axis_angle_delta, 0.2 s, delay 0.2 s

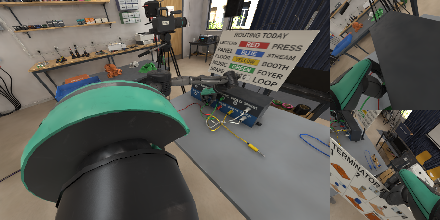R 581 -330 373, -6 0 -100, 71 70 -4, 0, tips 16 40 125, 21 53 126, 5 51 123, -13 48 122, -27 49 108. L 499 531 49, 4 1 -100, 26 -97 0, 8, tips 14 -35 124, 23 -58 125, 6 -59 125, -10 -42 56, -22 -41 51. Base. Head 69 37. Camera 72 81 479, 23 74 -63, 93 -36 -9

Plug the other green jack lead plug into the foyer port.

right position: 0.1 0.0 0.1; thumb: 0.0 3.3 -1.7; index: -0.2 -2.3 -1.1; middle: 0.0 -0.8 -0.5; ring: 0.1 -0.3 -0.2
left position: 0.8 0.1 0.1; rotation: 0.03 -0.63 0.78 0.3; gripper: 0.0; thumb: 0.3 -2.0 -0.8; index: -0.2 0.8 -0.3; middle: -0.1 1.1 -0.5; ring: 0.0 0.0 0.0; little: 0.0 0.0 0.0
head: -0.1 0.0
